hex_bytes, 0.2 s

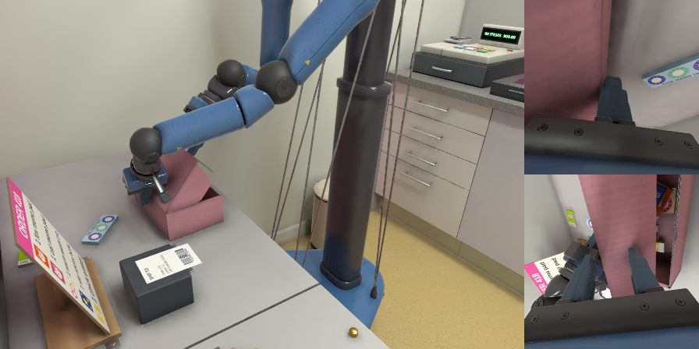R -202 417 959, -54 75 -38, 61 67 43, 46. L -307 537 888, -27 87 42, -85 -1 -52, 0. Base. Camera 608, 0 46 89, 100 0 0

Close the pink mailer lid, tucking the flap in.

7FB866882800800800829800800800800800800FFF800800800
